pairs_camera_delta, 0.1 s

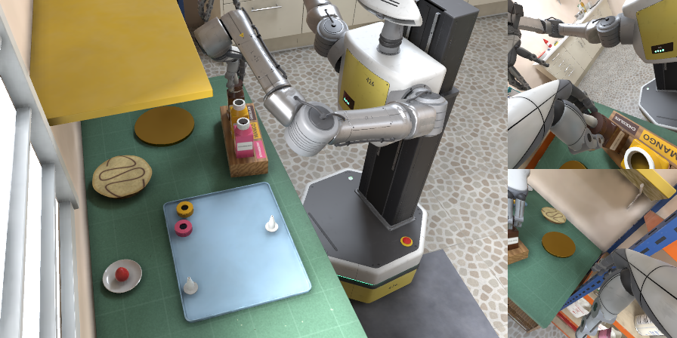R -103 -512 1561, 0 70 71, -90 32 -31, 104, tips 9 -10 133, 25 112 135, 7 113 135, -11 113 131. L -54 -254 1404, 1 70 71, -30 68 -67, 40, tips 14 -22 134, 24 -79 136, 6 -78 135, -11 -73 131. Base. Camera 1815, 0 -70 -71

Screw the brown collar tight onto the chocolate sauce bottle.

R: position x=+0 y=+0 z=+0 rotation rx=+0.0 ry=+0.1 rz=+0.0 | L: position x=-1 y=+0 z=+0 rotation rx=+0.0 ry=-0.6 rz=-0.8 grip=-1 thumb thumb_x=+0 thumb_y=+0 thumb_z=-1 index index_x=+0 index_y=-1 index_z=+0 middle middle_x=+0 middle_y=+1 middle_z=+0 | base forward=+0 left=+0 turn_left=+0.0
